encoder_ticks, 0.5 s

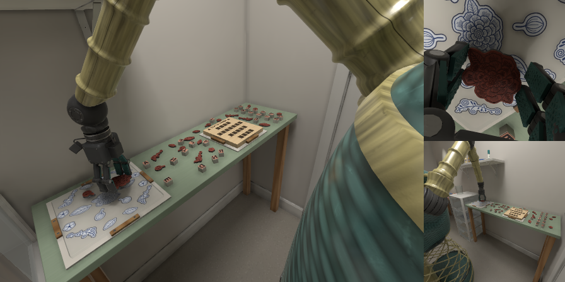R joints 139 -9 25 99 -15 -40 2, 718 74 69, 2 2 -100, 56 -83 -1, 67. Torso joints 503. Base. Camera 158 164 453, 64 -58 -51, -70 -71 -8
3631,1950,2335,3173,1880,1595,2072,67,503,0,0,2048

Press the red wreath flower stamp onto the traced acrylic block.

3620,1886,2322,3118,1941,1584,2263,58,504,0,0,2048
